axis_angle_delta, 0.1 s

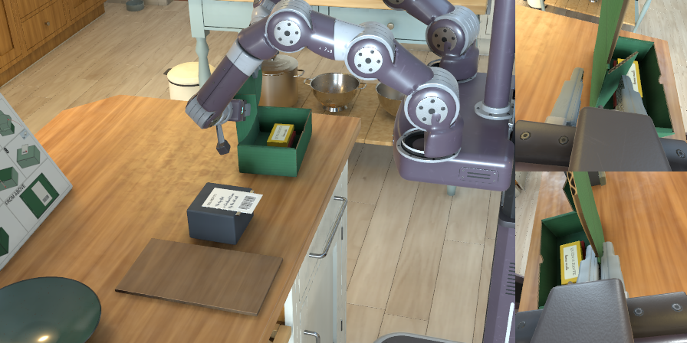R 554 -123 188, -5 86 -51, 100 4 -3, 7. L 535 48 166, 2 -90 -43, -100 -4 2, 41. Base. Camera -78 1601 983, 30 -81 -51, -95 -31 -5

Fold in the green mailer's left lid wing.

right position: 0.0 0.2 0.0; rotation: 0.63 -0.56 -0.54 0.2; gripper: 0.0
left position: 0.3 -1.2 0.0; rotation: -0.08 0.01 -1.00 2.3; gripper: 3.2
base: 0.0 0.0 0.0
